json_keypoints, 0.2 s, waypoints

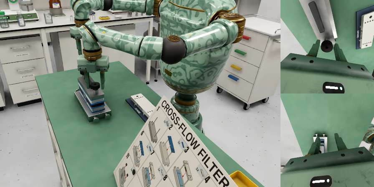R 522 -181 189, 0 1 -100, -97 -24 0, 47. L 570 81 144, 0 1 -100, -85 53 1, 46. Base. Camera 818 851 591, -44 -74 -52, -87 49 3
{"right": {"points": [522.2, -181.9, 309.3, 554.6, -173.1, 189.3, 489.5, -188.9, 189.2]}, "left": {"points": [570.7, 79.4, 263.7, 542.1, 98.3, 144.0, 598.4, 63.0, 143.4]}, "base": [0.0, 0.0, 0.000]}

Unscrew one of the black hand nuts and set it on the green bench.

{"left": {"points": [570.8, 79.4, 263.9, 555.8, 110.1, 144.2, 586.1, 51.0, 143.7]}, "base": [0.1, 0.1, 0.000]}
